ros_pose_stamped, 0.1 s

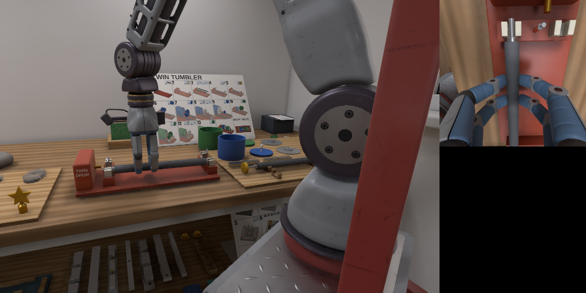R 735 51 51, -1 -1 -100, 86 -50 0, 14, tips 18 -15 146, 18 15 145, -18 15 146, -18 -15 145. Base. Camera 205 420 290, 60 -75 -28, -78 -63 3
pose: {position: {x: 0.7352, y: 0.0512, z: 0.0514}, orientation: {x: 0.867, y: 0.499, z: -0.007, w: 0.002}}
gripper: {position: 0.0139}
thumb: {thumb_x: 0.0184, thumb_y: -0.0147, thumb_z: 0.1458}
index: {index_x: 0.0184, index_y: 0.0152, index_z: 0.1454}
middle: {middle_x: -0.0184, middle_y: 0.0150, middle_z: 0.1458}
ring: {ring_x: -0.0184, ring_y: -0.0151, ring_z: 0.1455}
base: {forward: 0.0000, left: 0.0000, turn_left: 0.000}

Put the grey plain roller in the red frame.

pose: {position: {x: 0.7352, y: 0.0512, z: 0.0484}, orientation: {x: 0.866, y: 0.499, z: -0.010, w: 0.002}}
gripper: {position: 0.0000}
thumb: {thumb_x: 0.0184, thumb_y: 0.0007, thumb_z: 0.1393}
index: {index_x: 0.0184, index_y: -0.0065, index_z: 0.1354}
middle: {middle_x: -0.0184, middle_y: -0.0073, middle_z: 0.1353}
ring: {ring_x: -0.0184, ring_y: 0.0073, ring_z: 0.1350}
